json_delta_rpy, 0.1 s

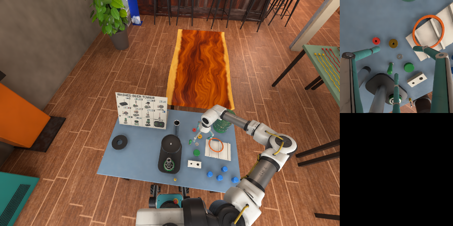R 526 -250 101, 1 0 -100, -98 -18 -1, 112, tips 0 -61 199, 54 31 199, -55 32 199. Base. Camera 109 -10 1116, 53 0 -85, -2 -100 0

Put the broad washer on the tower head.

{"arm": {"position": {"x": -3.6, "y": 1.5, "z": -1.6}, "grip": 0.52, "thumb": {"thumb_x": 0.0, "thumb_y": 3.7, "thumb_z": 0.0}, "index": {"index_x": -3.0, "index_y": -1.8, "index_z": 0.0}, "middle": {"middle_x": 3.0, "middle_y": -1.7, "middle_z": 0.0}}}
